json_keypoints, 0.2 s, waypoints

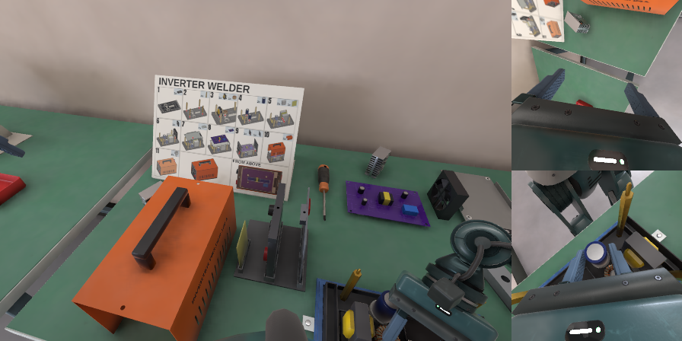R 212 -194 857, -56 42 -71, 61 80 -1, 43. L 308 407 1067, 43 -1 -90, -89 17 -42, 110. Base. Head 6 41. Camera 113 9 1299, 75 8 -65, 10 -99 0
{"right": {"points": [280.0, -245.3, 942.5, 193.2, -219.6, 857.6, 231.7, -169.1, 857.3]}, "left": {"points": [256.9, 409.0, 1175.8, 250.5, 418.4, 1039.8, 366.1, 396.1, 1094.9]}, "base": [0.0, 0.0, 0.000], "head": [0.102, 0.709]}

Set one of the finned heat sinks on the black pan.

{"right": {"points": [288.8, -251.6, 954.8, 202.2, -226.0, 869.6, 240.8, -175.5, 869.3]}, "left": {"points": [256.8, 409.0, 1176.0, 250.3, 418.4, 1040.0, 365.9, 396.1, 1095.1]}}
